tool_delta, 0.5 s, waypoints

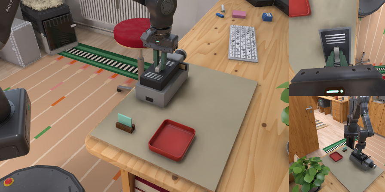R 48 507 794, 0 100 0, -87 0 50, 15. Base. Camera 642, -1 63 77, 100 2 0

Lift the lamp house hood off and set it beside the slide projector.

R500499463500500500485 B500500500
